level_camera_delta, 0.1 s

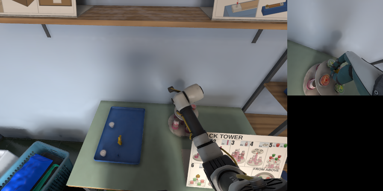R 241 606 551, -1 100 2, 36 -1 93, 3, tips 16 36 122, 23 48 124, 7 60 127, -10 43 56, -22 42 51. Base. Head -20 43. Camera 801, 0 69 72, 100 0 0

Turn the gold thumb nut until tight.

R502500498499500499510t500490502i501509502m499499498r500499502l501499502 B500500500
